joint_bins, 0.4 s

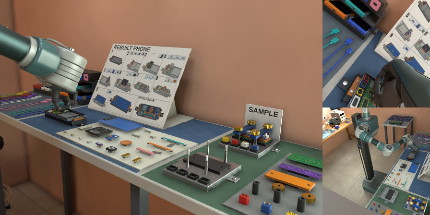R joints 63 3 -86 82 25 -81 81, 550 167 21, 2 1 -100, 100 2 2, 0, tips 17 40 106, 19 51 106, 7 43 74, -10 41 66, -22 39 60. Torso joints 686. Base. Camera -48 -876 332, 72 65 -25, 68 -74 1

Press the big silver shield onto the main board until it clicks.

130 127 130 129 129 126 127 0 129 133 126 129 125 126 128 128 124 128 128 124 129 129 125 128 128 128 128
